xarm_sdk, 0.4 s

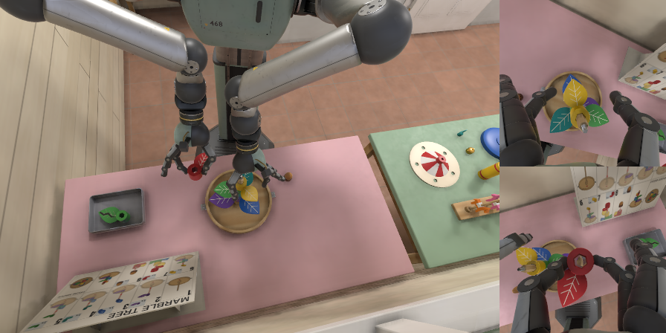R 512 -85 1097, 56 1 -83, 5 -100 2, 32, tips 0 -29 145, 23 77 145, 0 21 146, -23 77 146. L 539 82 1045, 46 14 -87, 51 -85 14, 83, tips 0 52 145, 23 -102 130, 0 -48 147, -23 -102 130. Base. Camera 798 49 1790, -41 3 -91, -7 100 7
right.set_servo_cartesian([512.3, -85.5, 1096.8, 178.8, -34.1, 3.5])
right.set_gripper_position(219)
right.move_thumb(0.0, -29.1, 144.7)
right.move_index(23.0, 77.2, 144.8)
right.move_middle(0.0, 21.0, 146.0)
right.move_ring(-23.0, 77.4, 145.5)
left.set_servo_cartesian([539.1, 82.4, 1044.9, 171.2, -27.8, 35.4])
left.set_gripper_position(561)
left.move_thumb(0.0, 52.4, 144.9)
left.move_index(23.0, -101.9, 129.9)
left.move_middle(0.0, -48.5, 146.5)
left.move_ring(-23.0, -101.6, 130.0)
base.move(0.0, 0.0, 0.0)

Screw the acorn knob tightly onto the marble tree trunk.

right.set_servo_cartesian([505.0, -22.6, 1097.0, 178.7, -34.0, 7.8])
right.set_gripper_position(121)
right.move_thumb(0.0, 0.1, 133.0)
right.move_index(23.0, 77.3, 144.7)
right.move_middle(0.0, -21.2, 122.8)
right.move_ring(-23.0, 77.3, 145.6)
left.set_servo_cartesian([512.9, 155.1, 1003.0, 162.9, -11.1, 74.3])
left.set_gripper_position(565)
left.move_thumb(0.0, 52.2, 145.0)
left.move_index(23.0, -102.7, 128.6)
left.move_middle(0.0, -49.6, 146.4)
left.move_ring(-23.0, -102.1, 129.5)
